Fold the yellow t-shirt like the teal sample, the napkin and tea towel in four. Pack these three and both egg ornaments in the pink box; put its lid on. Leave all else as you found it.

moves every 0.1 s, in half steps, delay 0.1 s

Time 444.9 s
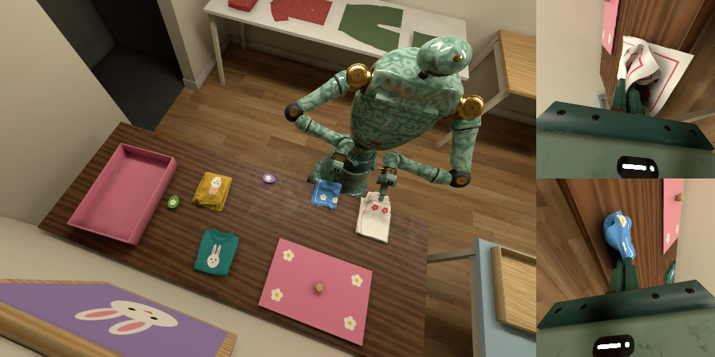C565 R588764367474562426480422441002e540716442 L649761345469536412512593534003e731731363

hold
hold
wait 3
L503512505
L503524509498500501500
L505530512496500501500
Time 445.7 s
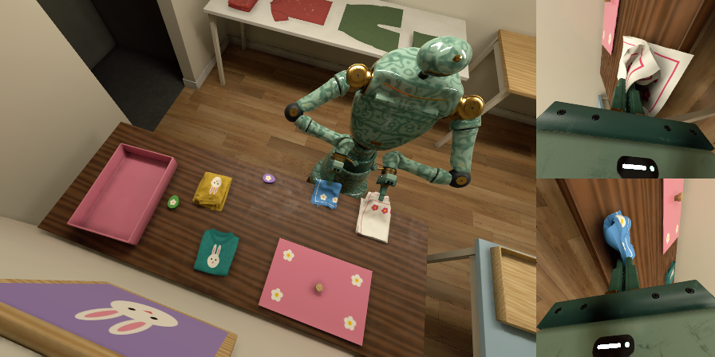C565 R588764367474562426480422441002e540716442 L649762345469536412512593534003e731731364

L503530509496500501500
L503526509496500501500
L502526507496500501500
L502524507496500501500
L503524505498500501500
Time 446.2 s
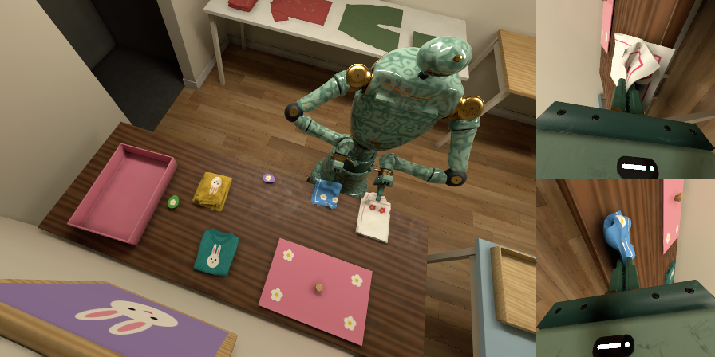C565 R588764367474562426480422441002e540716442 L650770348469532410511595530003e730735367

L503522505497500503500e493504502
L501520502
L501518502496500501500
L501516502
L501510502
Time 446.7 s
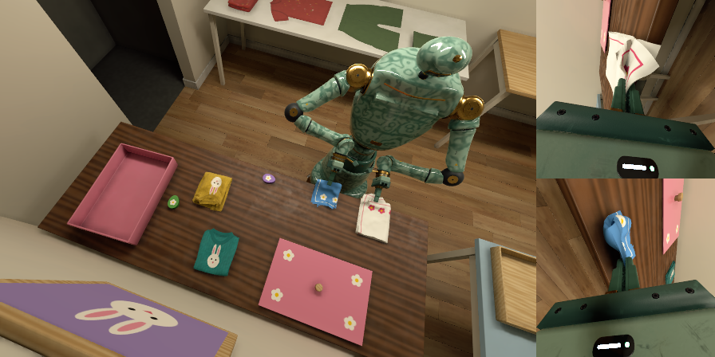C565 R588764367474562426480422441002e540716442 L650776349468528409509596527003e729737368

hold
hold
hold
L500498500498500499510
L500498500498500501514
L501500502
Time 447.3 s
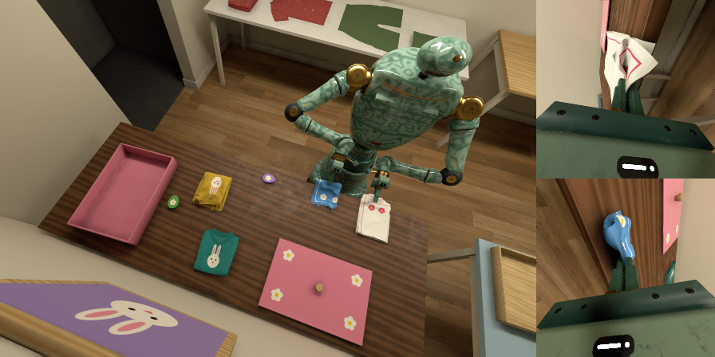C565 R588764367474562426480422441002e540716442 L650777349468527409509596525009e728737369

hold
L501498502
hold
hold
hold
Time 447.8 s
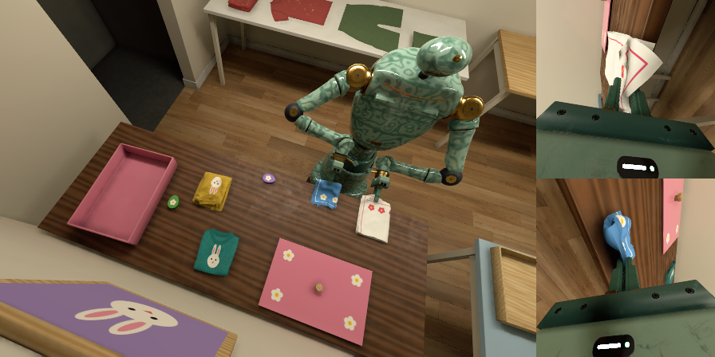C565 R588764367474562426480422441002e540716442 L650777349468526409508596525018e728737369

L503498509500500500503
L505496516500500500506
L506494521
L508494523501500498503
L509492526505500497500
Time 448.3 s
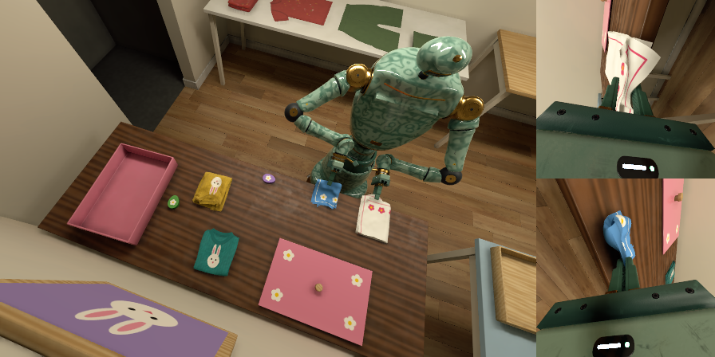C565 R588764367474562426480422441002e540716442 L651777353468527409509596525027e729739370

L509488526509500499503
L509484526511500497500
L508482523514500496507
L505478512519500493500e506492494
L501474502524500491508e504488487
